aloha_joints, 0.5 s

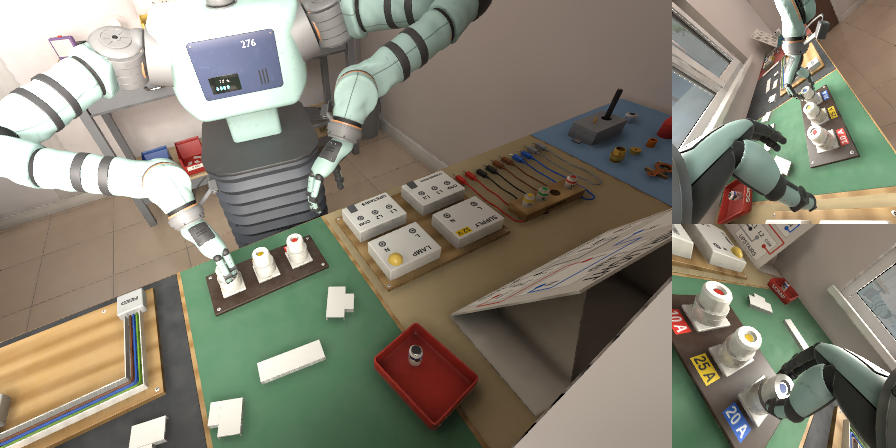R joints 71 60 -85 122 53 -64 90, 447 -123 60, -1 1 -100, 91 41 -1, 28, tips 11 19 104, 17 59 105, 4 60 105. L joints 91 71 -94 130 74 -44 52, 411 111 151, 0 0 -100, -61 79 0, 70, tips 13 2 105, 18 -81 105, 3 -80 106. Torso joints 266. Base. Camera 946 19 584, -71 13 -69, 27 96 -9
[1.597, 1.240, -1.633, 2.264, 1.293, -0.762, 0.899, 0.87, 0.013, 0.002, 0.105, 0.018, -0.081, 0.105, 0.003, -0.080, 0.106, 1.239, 1.054, -1.482, 2.125, 0.920, -1.121, 1.564, 0.34, 0.011, 0.019, 0.104, 0.017, 0.059, 0.105, 0.004, 0.060, 0.105, 0.266, 0.000, 0.000, 0.000]

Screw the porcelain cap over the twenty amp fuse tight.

[1.598, 1.239, -1.632, 2.266, 1.291, -0.765, 0.905, 0.87, 0.013, 0.001, 0.105, 0.018, -0.081, 0.105, 0.003, -0.080, 0.106, 1.236, 0.880, -1.447, 2.122, 1.129, -1.789, 2.373, 0.13, 0.020, 0.059, 0.085, 0.017, 0.030, 0.093, 0.004, 0.042, 0.098, 0.266, 0.000, 0.000, 0.000]
